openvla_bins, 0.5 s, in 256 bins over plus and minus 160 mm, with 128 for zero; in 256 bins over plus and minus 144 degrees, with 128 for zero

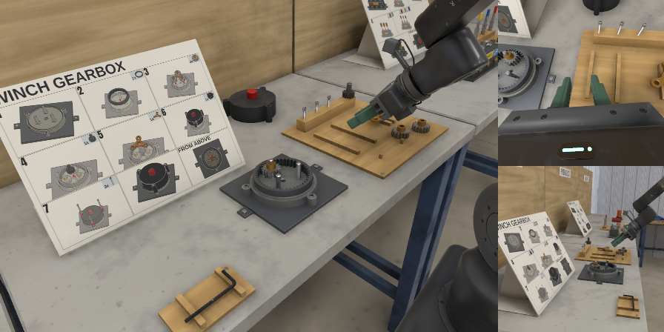R 237 -103 809, -55 37 75, 59 -47 66, 32. Camera 464, -6 -83 -55

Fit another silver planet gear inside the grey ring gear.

217 107 159 129 139 135 82
